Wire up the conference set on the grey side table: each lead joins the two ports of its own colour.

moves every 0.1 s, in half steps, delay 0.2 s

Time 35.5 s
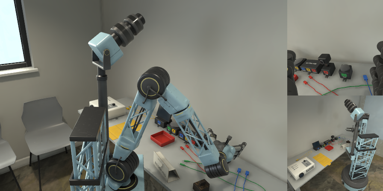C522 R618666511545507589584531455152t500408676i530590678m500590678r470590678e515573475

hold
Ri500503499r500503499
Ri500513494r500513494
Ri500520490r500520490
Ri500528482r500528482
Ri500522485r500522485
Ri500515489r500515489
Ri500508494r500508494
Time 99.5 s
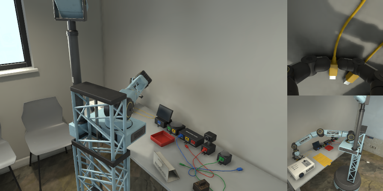C522 R480745773491600499481497402010t500481656i530620661m500513658r470614665e504634668

Ri500508493r500512491
Ri500513488r500517486
Ri500514487r500517486
Ri500506494r500511490
Ri500498502r500502498
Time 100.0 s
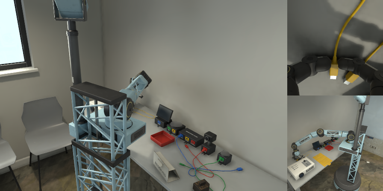C522 R480745773491600499481497402009t500481656i530628654m500514659r470624658e504634668

Ri500495505r500497502
Rr500497503
hold
hold
hold
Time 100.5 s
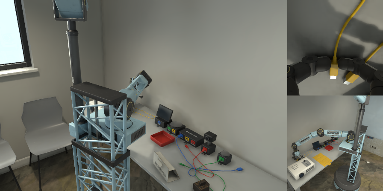C522 R480745773491600500481498402009t500481656i530625657m500514659r470624658e504633668

R500480500e506492499
R501454497500500500500e514470496
R506422494502500499500e525440487
R511408484506500499500
R526420470510500497500
R541444452512502497500
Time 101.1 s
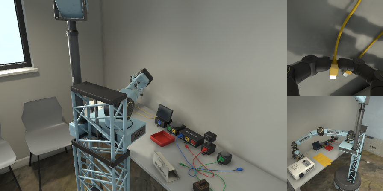C522 R480737773491600500481498402009t500481656i530624658m500514659r470625657e507627667

R553472436514502496500
R559486427516500495500
R554496414516500495500
R546498405516500495500e553410433
R533498392513500495500e537410436
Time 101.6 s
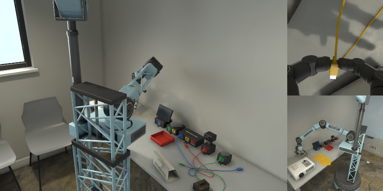C522 R491725761495599513480511403009t500481656i530624658m500514659r470625657e524602655

R524498383509500495500
R514500380
R509500378
R510500380497502499500
R514500380
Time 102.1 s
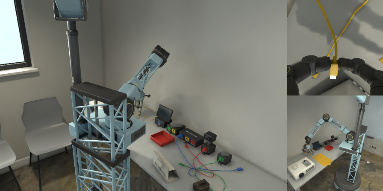C522 R499724734499597524481523405009t500481656i530624658m500514659r470625657e532578639

R519500384496504500500
R527500386496510500500
R535500391497522502500e485448463
R536500397498532504500
R540500404499538505500
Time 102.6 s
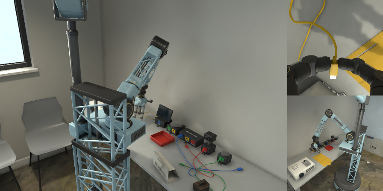C522 R504724704500597523477522405009t500481656i530624658m500514659r470625657e529561628

R543500409499542505500
R538500424499540505500
R531502439498534504500
R528502449498530504500e480486493
R528502449498530504500e509492480
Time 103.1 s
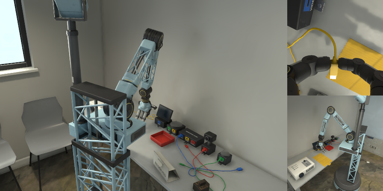C522 R514724680503597522447520418009t500481656i530624658m500514659r470625657e518548622

R531502447499532503500e537496469
R533504446499534503500e547498465
R533502446500538504500e547498462
R536500435501544506500e551496453
R544500425501550506500e555496444
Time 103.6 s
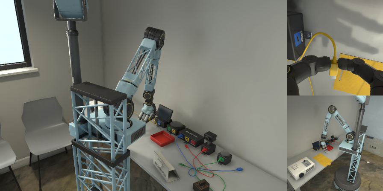C522 R522724667506598520426518435009t500481656i530624658m500514659r470625657e522546616

R546500421502554508500e553496440
R546500421502556508500e544496441
R544500422504556507500e539496444
R546500421501554506500e536496444
R546500421501554509500e536496439
